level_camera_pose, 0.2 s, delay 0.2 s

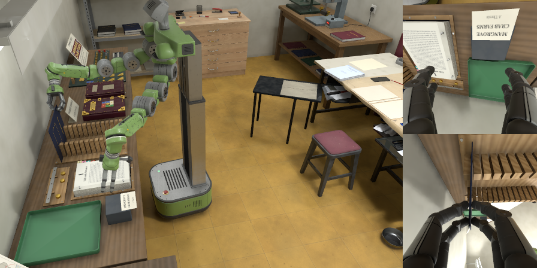R -879 1004 1661, 15 71 -69, 98 0 21, 2, tips 18 -8 146, 18 10 147, -18 9 147, -18 -8 147. L -436 1008 1078, -32 94 9, 18 16 -97, 126, tips 18 74 147, 18 -74 147, -18 -74 147, -18 74 147. Base. Camera 1208, -1 58 81, 100 1 0
R280751665515571431598500521002t500500500i500500500m500500500r500500500 L391752519468594509518516403126t500500500i500500500m500500500r500500500 B500500500

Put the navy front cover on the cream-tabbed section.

R281750665515570430598500521000t500522488i500469481m500468480r500531480
